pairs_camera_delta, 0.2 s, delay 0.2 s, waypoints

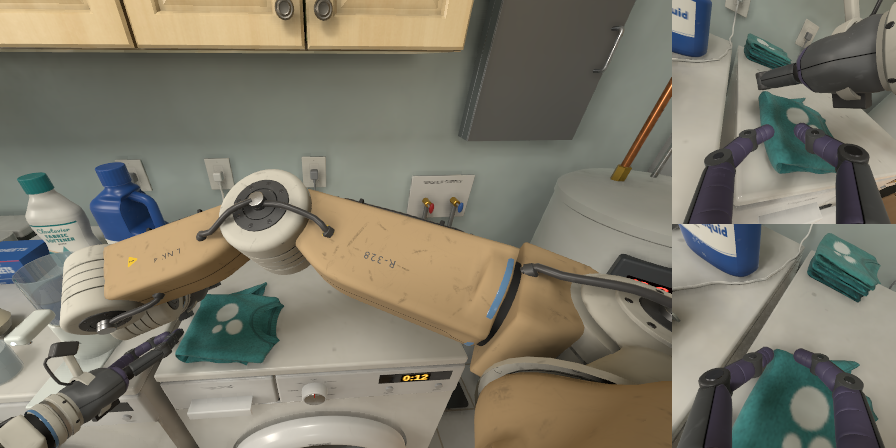R -296 144 581, -19 15 97, 89 -39 24, 20, tips 0 -19 146, 0 18 147. L -307 207 491, 33 -27 91, 87 -30 -40, 20, tips 0 19 146, 0 -18 147. Base. Head -45 31. Camera 498, 0 -85 -52

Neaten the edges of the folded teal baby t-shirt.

R: position x=+10 y=-13 z=-7 rotation rx=-0.1 ry=+0.1 rz=+0.1 grip=+1 thumb thumb_x=+0 thumb_y=+0 thumb_z=+0 index index_x=+0 index_y=+1 index_z=+0 | L: position x=+10 y=-12 z=-8 rotation rx=+0.0 ry=+0.1 rz=+0.0 grip=-1 thumb thumb_x=+0 thumb_y=+1 thumb_z=+0 index index_x=+0 index_y=+1 index_z=+0 | base forward=+0 left=+0 turn_left=+0.0
